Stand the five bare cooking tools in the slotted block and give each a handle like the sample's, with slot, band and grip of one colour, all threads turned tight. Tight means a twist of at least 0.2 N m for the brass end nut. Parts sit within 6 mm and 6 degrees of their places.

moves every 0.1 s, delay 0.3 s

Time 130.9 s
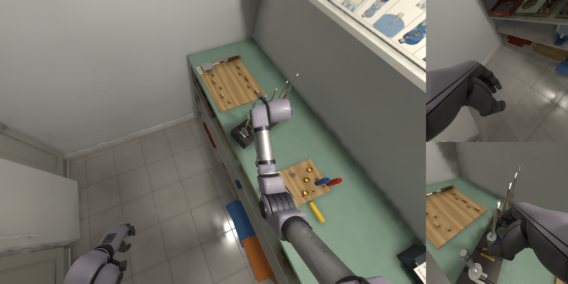C564 R559659367467590528575506566020t515522624i523570625m505543574r489540566l473538559e551638259 L416695233503598479507479402026t515474624i522432626m505432626r489460566l473462559e414623140

R531524456500502500500
R532527454500503500500
R533528454500503500500
R532527455500503500500
R531527456500502501500
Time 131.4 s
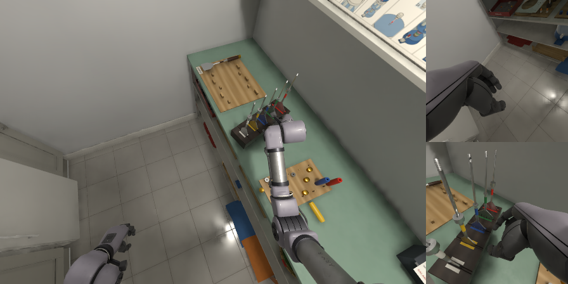C564 R572667349468590530577506564021t515521624i523571625m505543574r489540566l473538559e561648243 L416695233503598479507479402026t515474624i522432626m505432626r489460566l473462559e413623140

R532528454500503500500
R532527454500503500500
R531527455500503500500
R532527456500502500500
R531526457500502500500
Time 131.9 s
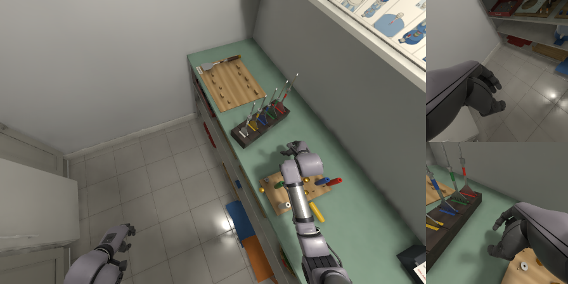C564 R590682324470590532580506559021t515521624i523571625m505543574r489540566l473538559e581651216 L416695233503598479507479402026t515474624i522432626m505432626r489460566l473462559e413623140

R529524460500503500500
R521518470
R513512481
R506505491
R502502497
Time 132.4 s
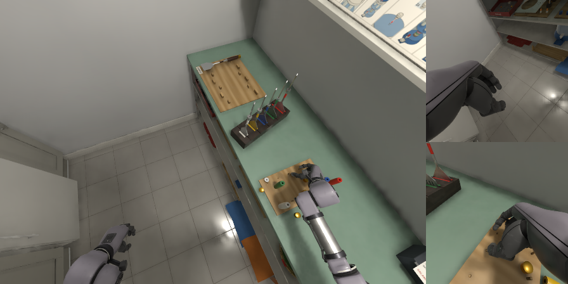C565 R605695302472590533583506555021t515521624i523571625m505543574r489540566l473538559e600642192 L416695233503598479507479402026t515474624i522432626m505432626r489460566l473462559e413622140

hold
hold
hold
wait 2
R499505502
R497510504
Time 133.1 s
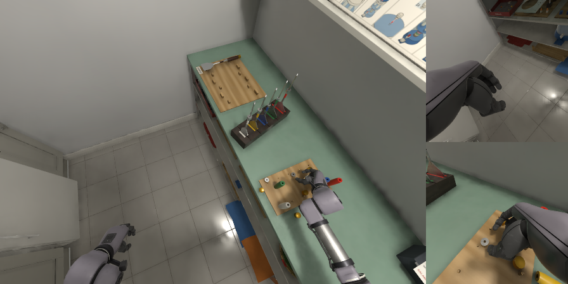C564 R608697299472590533583506555021t515521624i523571625m505543574r489540566l473538559e604639188 L416695233503598479507479402026t515474624i522432626m505432626r489460566l473462559e414623140

R494515506
R494518507t501501500i500499500
R495517506t501504500i500496500
R496514505
R497510503i500496500
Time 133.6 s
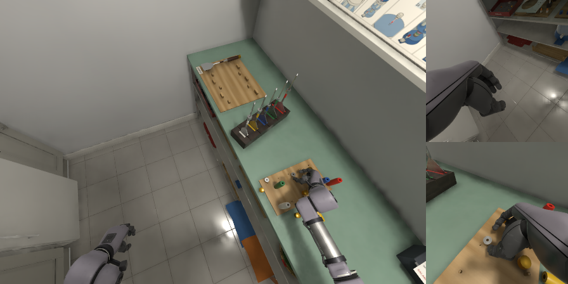C564 R606702301472590533583506555021t515521624i523571625m505543574r489540566l473538559e600642190 L416695233503598479507479402026t515474624i522432626m505432626r489460566l473462559e414623140

R498506502t500503500i500496500
Ri500496500
Rt499503500i499496500
Ri500495500
Rt500503500i500495500
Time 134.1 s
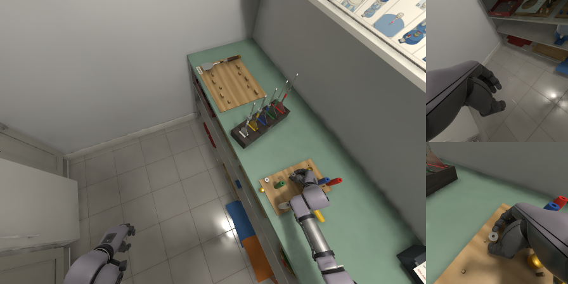C564 R605708303472590533583506555014t516526624i522566625m505543574r489540566l473538559e594645193 L416695233503598479507479402026t515474624i522432626m505432626r489460566l473462559e414623140

Rt500503501i499495500
Ri500499500
Rt501502499i500496498
Rt501507498i499492497m500500498r500500498l500500498
Rt501510497i499488496m500500497r500500497
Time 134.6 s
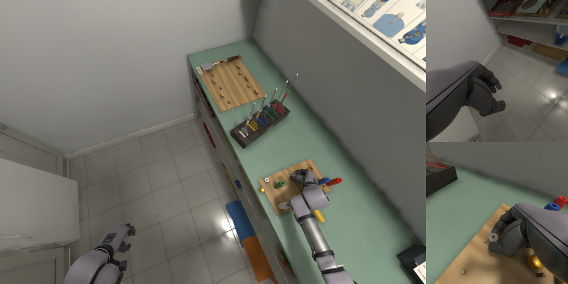C564 R605708303472590533583506555008t515528625i522560626m505543574r489540566l473538559e594645193 L416695233503598479507479402026t515474624i522432626m505432626r489460566l473462559e414623140

Ri499490497m500500497l500500497
R500499500t501512497i499490497m500500497r500500497
R500494500t502512497m500500497r500500497l500500498
R499488500i499490496m500500497l500500498
R499477503t503511497i499489496m500500497r500500497l500500498
